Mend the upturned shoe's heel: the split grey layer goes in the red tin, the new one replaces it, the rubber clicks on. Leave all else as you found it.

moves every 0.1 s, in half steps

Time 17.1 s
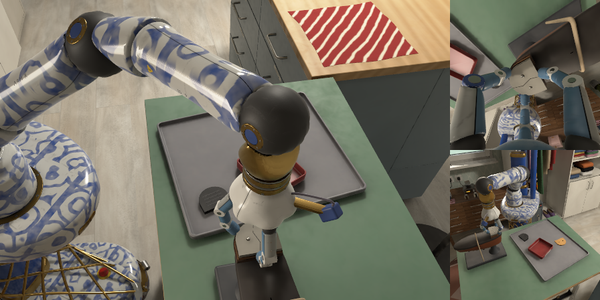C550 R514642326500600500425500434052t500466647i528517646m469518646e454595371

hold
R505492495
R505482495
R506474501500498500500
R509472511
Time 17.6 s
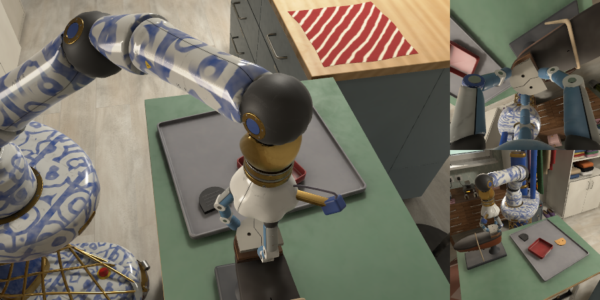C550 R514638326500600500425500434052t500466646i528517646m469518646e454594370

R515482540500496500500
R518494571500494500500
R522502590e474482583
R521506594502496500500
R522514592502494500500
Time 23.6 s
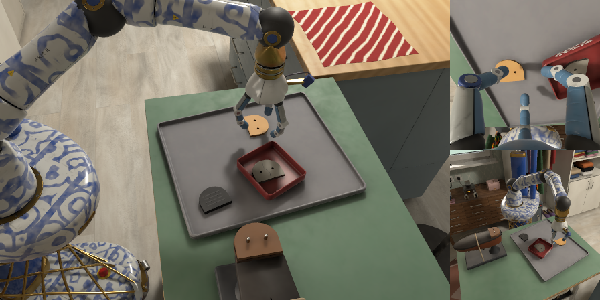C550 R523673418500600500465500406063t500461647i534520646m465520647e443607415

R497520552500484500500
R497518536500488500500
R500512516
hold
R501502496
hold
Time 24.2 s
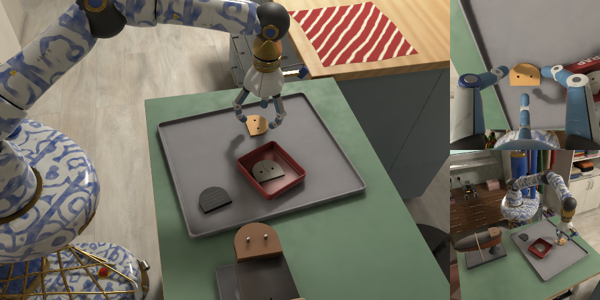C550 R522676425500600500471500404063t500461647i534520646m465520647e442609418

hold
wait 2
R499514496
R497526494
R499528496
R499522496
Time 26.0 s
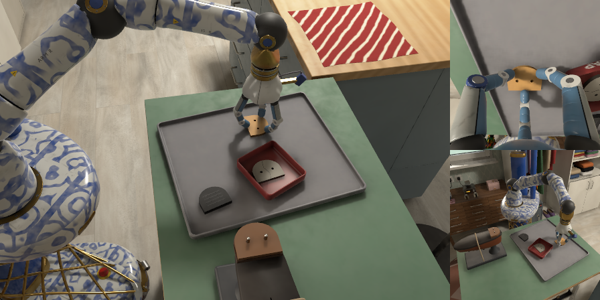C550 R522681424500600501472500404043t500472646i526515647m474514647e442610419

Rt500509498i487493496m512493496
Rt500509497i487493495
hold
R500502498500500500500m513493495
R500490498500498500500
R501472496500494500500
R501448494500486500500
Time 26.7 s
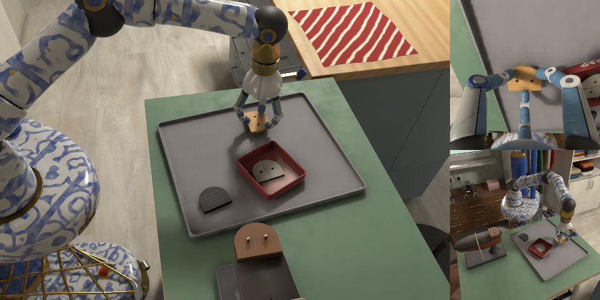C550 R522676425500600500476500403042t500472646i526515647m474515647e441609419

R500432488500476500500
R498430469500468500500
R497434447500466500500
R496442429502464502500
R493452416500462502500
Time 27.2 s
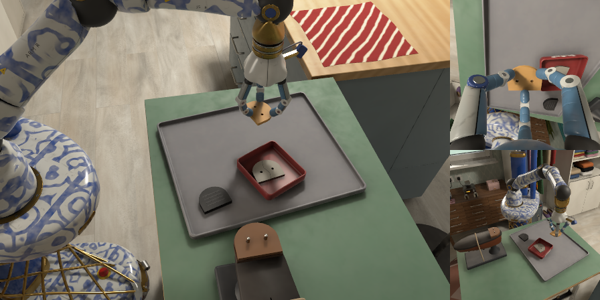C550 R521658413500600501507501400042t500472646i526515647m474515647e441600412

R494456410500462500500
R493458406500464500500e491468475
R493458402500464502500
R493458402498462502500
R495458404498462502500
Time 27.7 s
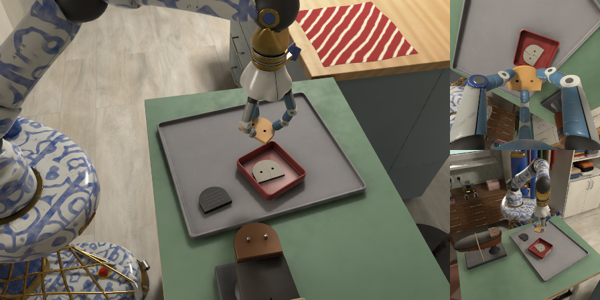C550 R519645388500600500541500409042t500472646i526515647m474515647e440590401

R493458404500462502500
R493460404500462500500
R495464404500464500500
R495470404500464502500
R496476400498462502500
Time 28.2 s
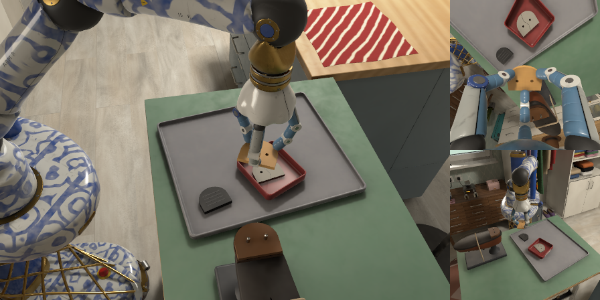C550 R516635362499600501570501429042t500472646i526515647m474515647e443585387

R494484396500462500500e496484469
R495490394500462500500e496486467
R495498392498464500500
R496504396498464500500
R496506411500466500500
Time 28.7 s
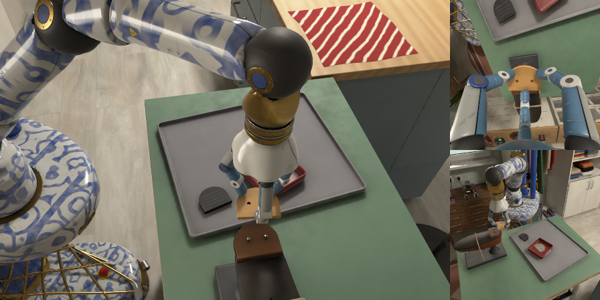C550 R514633337500600500589500455042t500472646i526515647m474515647e446585371

R498510427500472500500
R501516452498484500500e500500518
R504520472e498500532
R504514486e493492535
hold
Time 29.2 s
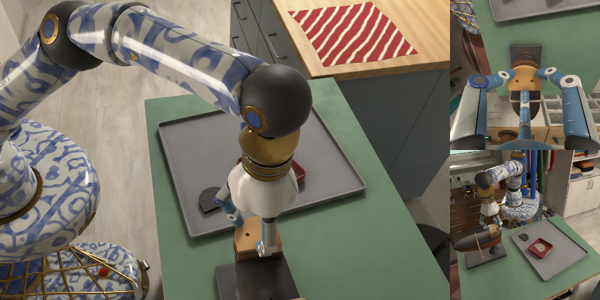C550 R513636326500600500594500467042t500472646i526515647m474515647e449588366

R505502497
hold
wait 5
R506502497
hold
hold
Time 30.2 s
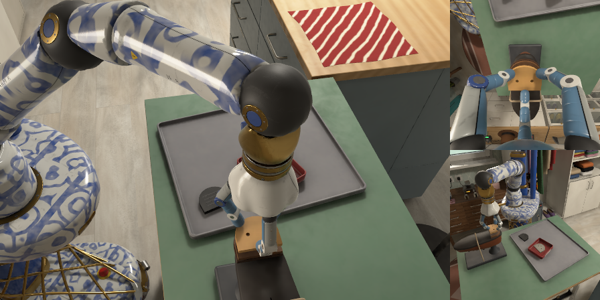C550 R513636326500600500594500467042t500472646i526515647m474515647e449588366

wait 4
R507502495500498502500
R507504495
R507508495
R505512497
R505512497
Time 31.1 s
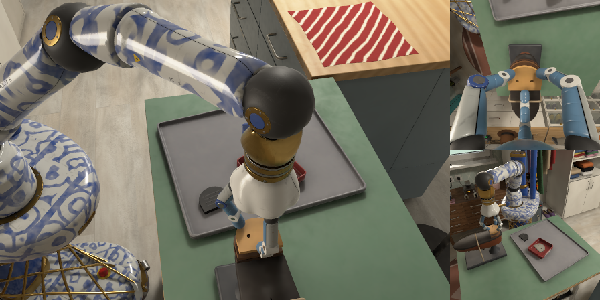C550 R514637326499600500595501468042t500472646i526515647m474515647e449589366

R505512497
R505514497
R505514497
R505510497t500507498i489494496m511494496
R505506497t500502499i495497498m505497498
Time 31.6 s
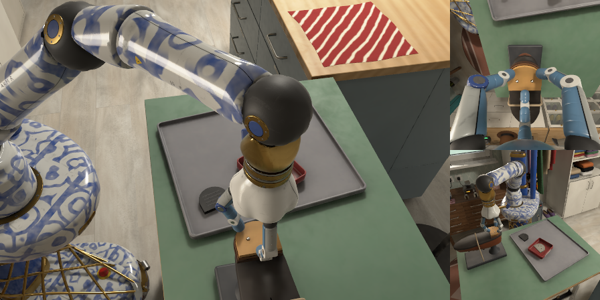C550 R514640326499600500595500468042t500472646i526515647m474515647e450589367

Rt500496500i502501499m499501499
Rt500493500i504502500m496503500
Rt500492500i505503500
Rt500496500
Ri502501500
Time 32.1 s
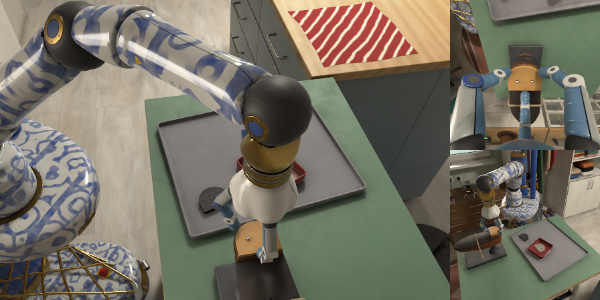C550 R514640326499600499595500468053t500465646i530517647m471517647e450589367

hold
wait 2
R501488504502498500500t500495500i504503500m495502500
R495474520
R481480548500494500500m496502500
R472494573500490500500i502501500
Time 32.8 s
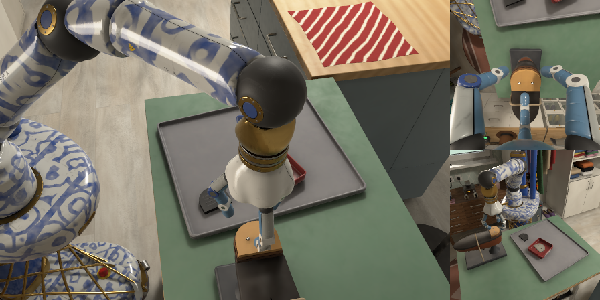C550 R511636332500600500595500470062t500461646i534520647m466519647e446585371

R466504588502490500500
R466512588502490502500
R466526584500488502500e425462574
R469544580500488502500e430468565
R475564567500488502500
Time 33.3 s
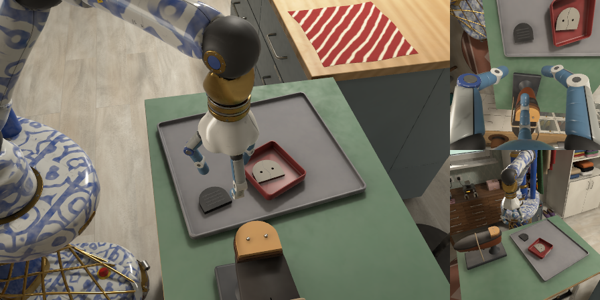C550 R501641356500600500598500481063t500460646i534520647m466520647e430575387

R480580554500488502500
R486590540502488502500
R487594533502488500500
R490590527500490500500
R491582521500490500500
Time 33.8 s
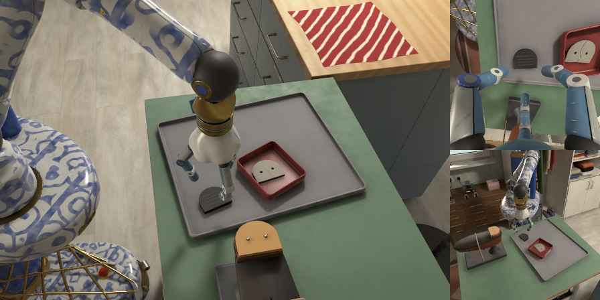C550 R496664368500600500600500491063t500460646i534520647m466520647e428576395

R496566514500492500500e496510528
R499548504
R500528500
R502512498
hold
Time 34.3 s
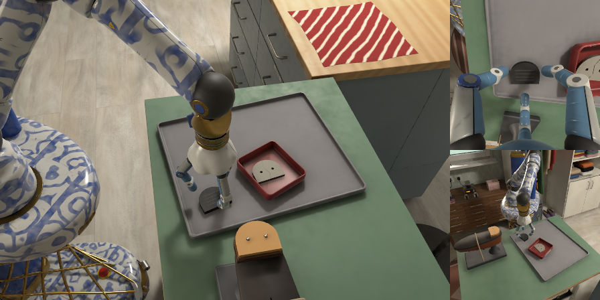C550 R495675370500600500600500495063t500460646i534520647m466520647e430579397

hold
hold
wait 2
R503516496500498500500
R503528496
R503528496
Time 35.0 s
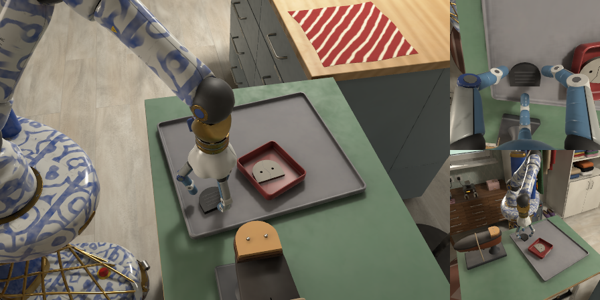C550 R495678370500600500600500496063t500460646i534520647m466520647e431579397

R503524496
R503516496
hold
hold
Rt500502500i498499500m503499500
Rt500508500i493496500m508496500
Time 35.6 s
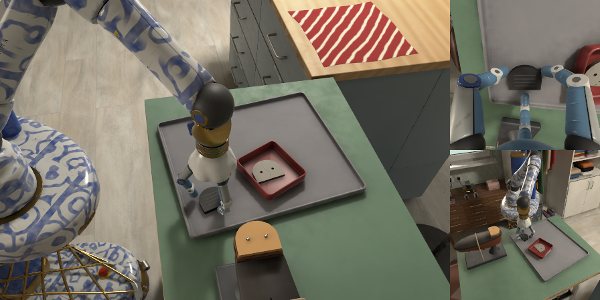C550 R496680370500600500600500496062t500461646i534520647m467519647e432580397

Rt500511500i490494500m511494500
Rt500511500i490494500m511494500
Rt500508500i493496500m506496500
Rt500503499i495497498m505497498
Rt500506498i490494496m509494496
Rt500507497i489494495m511494495
Rt500509497i488493495m512493495
Ri487493495
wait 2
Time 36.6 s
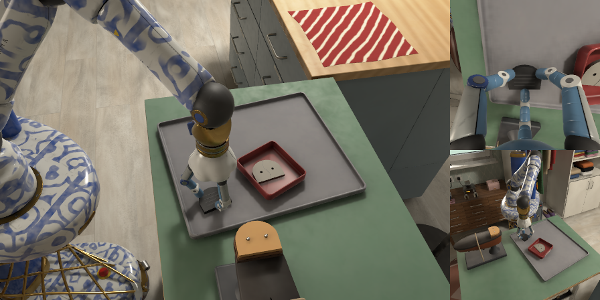C550 R496680370500600500600500496041t500472646i525515647m476514647e432580397

R503490496
R503472496
R503450496502504500500
R503430494502508500500
R506414487500508502500
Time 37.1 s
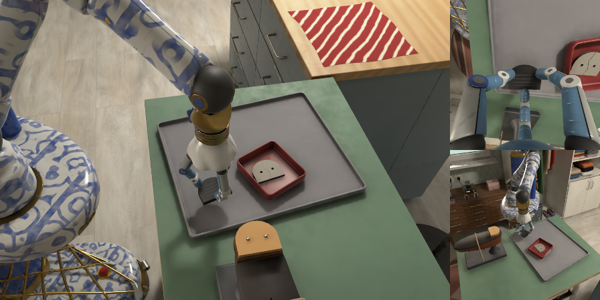C550 R496669370500600500600500493040t500472646i525515647m476513647e428577396

R511404477500510502500
R517404468500512502500e477484493
R520404458502512500500
R524410447502510500500
R529420435500510502500
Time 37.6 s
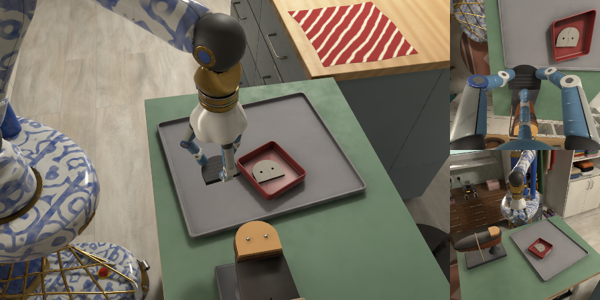C550 R499642361500600501599500483040t500472646i525515647m476513647e427573389

R535440420500512502500
R541460409500514500500
R544482399500512500500
R545498397500510500500
R541508407500510500500
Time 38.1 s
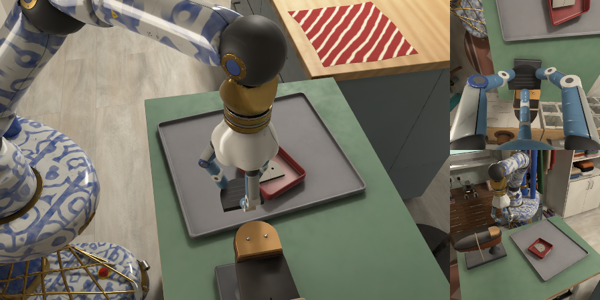C550 R507631341499600500596501473040t500472646i525515647m476513647e442582375

R535510422500508498500
R526516445500504498500
R517522466
R512516486500502500500
R507506493
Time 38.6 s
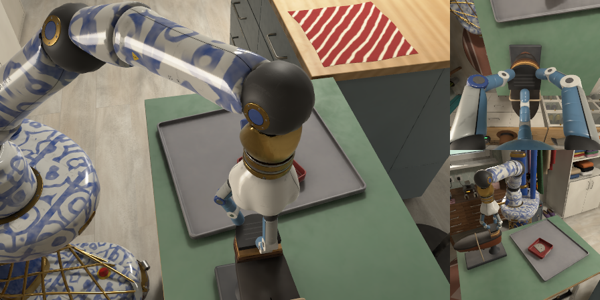C550 R513635326499600501595501468040t500472646i525515647m476513647e450589365

hold
hold
hold
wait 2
R507508495500498500500t500512496i483491493m516491493
R507512493t500513495i482490492m518490492
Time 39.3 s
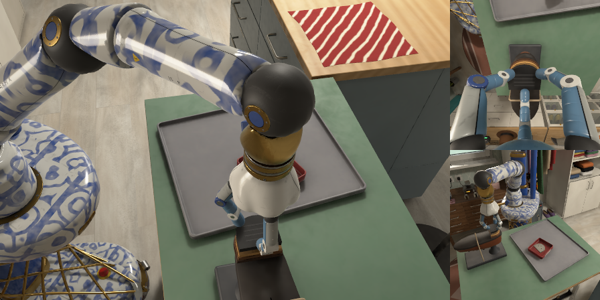C550 R514636326500600501595501469041t500472646i525514647m476514647e450589365

R507512495
R505510495
R505510497
R505512497
R505518495
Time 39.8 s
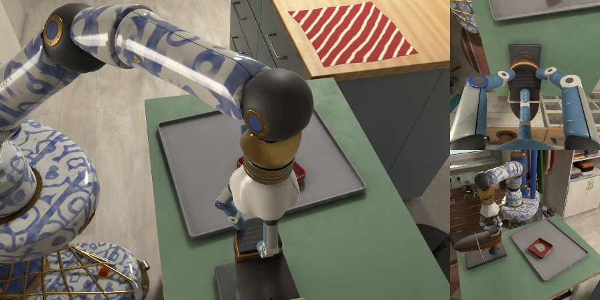C550 R514637326500600500595500469041t500472646i525515647m476514647e450589366

R505524495
R505528495
R505530495
hold
hold
R507522495
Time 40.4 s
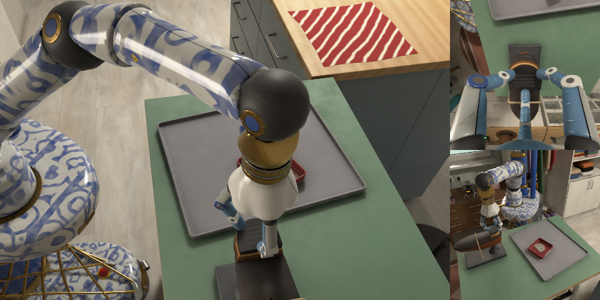C550 R514637326501600500595499469041t500473646i526515646m476515646e450589366

R507514495
R507508495
R505504495
R505502495
hold
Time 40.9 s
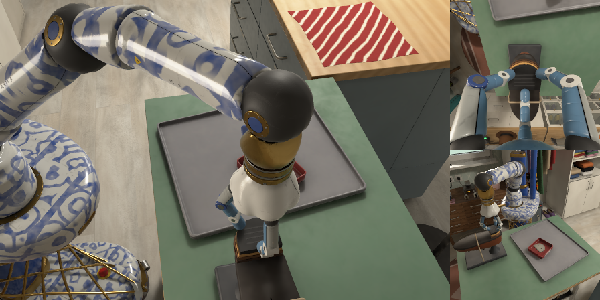C550 R514637326500600500595500469041t500472646i526514646m476514646e450589366

hold
R505504495t500512496i484491493m516491493
R505502495t500506498i491495497m508495497
R503484494t500494500i503502500m495503500
R503462496500500500500t500485500i512507500m487508500
R498456498497500492500t500477501i519511501m479512501e465462535
R498464500494500483500t500483501m484509501e448446555
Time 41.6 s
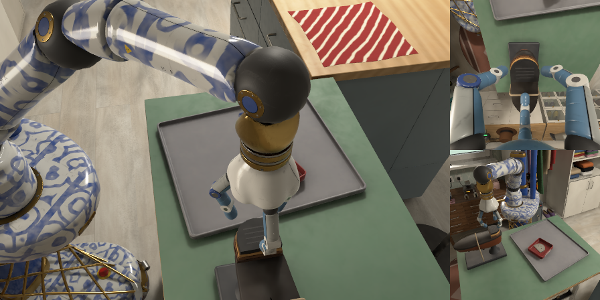C550 R513630326504600499595495468070t500456647i537521647m463521647e448587365

R494468501491500475500t500492500i509505500m491505500
R492472501490500468500i503502500
R490474501489500466500
R490474499489500466500
R492474499489500466500
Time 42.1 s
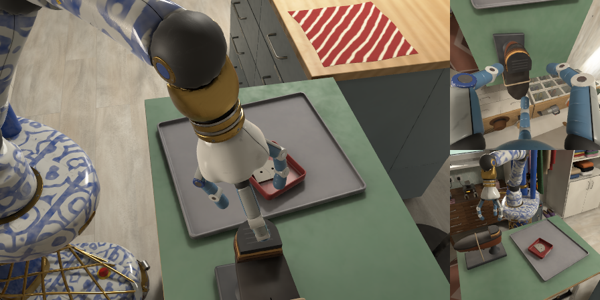C550 R511622327531595491590467470081t500451647i542524647m458524647e429572376

R492476499489500466500
R494478499489500466500
R495480495488500468500
R497482495488500468500e401472516
R498484498490500468500e406480511
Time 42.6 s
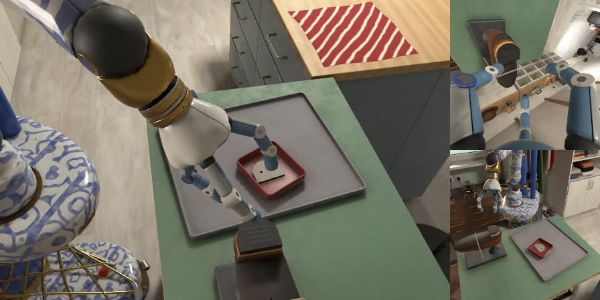C550 R508615327560578481574437476081t500451646i542524647m458524647e404561376

R494480501492500469500e422492538
R492480501492500469500e447506575
R497478506491500475500
R496484501493500481500
R499492494495500489500
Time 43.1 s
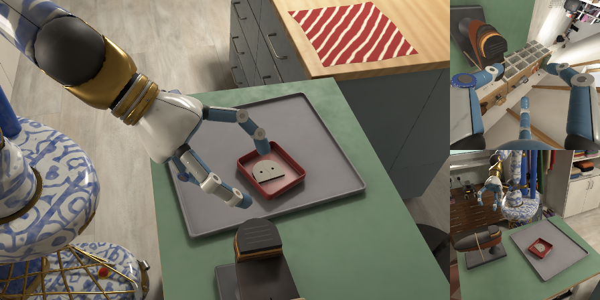C550 R506609328578558476555419481081t500451646i542524647m458524647e390560378

hold
hold
hold
hold
hold
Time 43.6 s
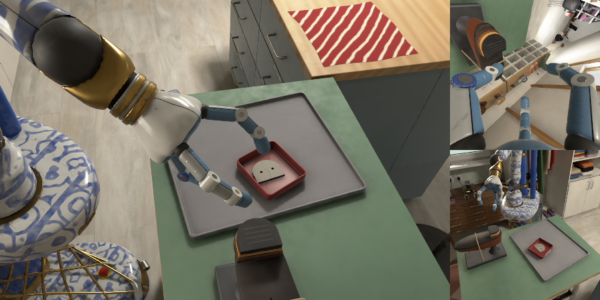C550 R506608328578558476555418481081t500451646i542524647m458524647e390560379

hold
hold
hold
hold
hold
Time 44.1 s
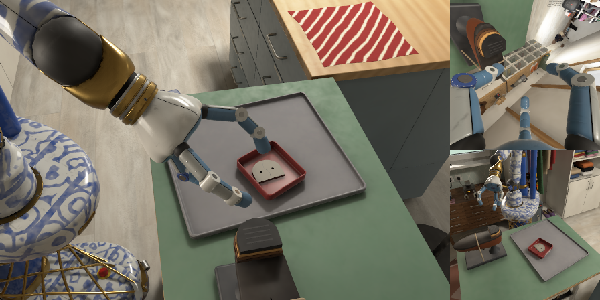C550 R506608328578558476555418481081t500451646i542524647m458524647e390560379

done
